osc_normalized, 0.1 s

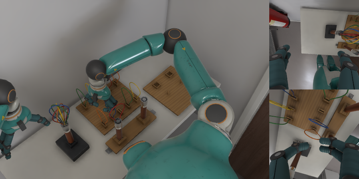R 449 -98 171, 1 1 -100, -90 -43 -1, 24, tips 0 -21 130, 12 20 130, -12 20 131. L 430 209 352, 2 1 -100, 0 -100 -1, 126, tips 0 75 145, 12 -74 147, -12 -74 147. Base. Camera -105 275 1155, 42 -43 -80, -72 -70 0

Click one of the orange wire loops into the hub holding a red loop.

[-0.001, 0.000, -0.003, 0.000, 0.000, 0.000, 0.61, 0.000, 0.000, 0.000, 0.000, 0.000, 0.000, 0.000, 0.000, 0.000, 0.000, 0.000, 0.000, 0.000, 0.000, 0.000, -1.00, 0.000, 0.000, 0.000, 0.000, 0.000, 0.000, 0.000, 0.000, 0.000, 0.000, 0.000, 0.000]
